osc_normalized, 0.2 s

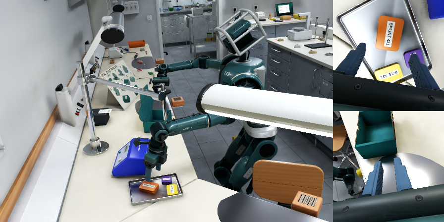R 539 -233 1016, 13 84 -52, 99 -14 1, 20. L 492 629 968, 22 -11 -97, -43 -91 0, 75. Base. Camera 299 1735 1715, 9 -92 -39, -99 -7 -8

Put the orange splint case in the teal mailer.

[0.000, 0.000, 0.000, 0.000, 0.000, 0.000, 0.63, 0.074, -0.037, -0.130, -0.001, 0.000, 0.042, -0.23, 0.000, 0.000, 0.000]
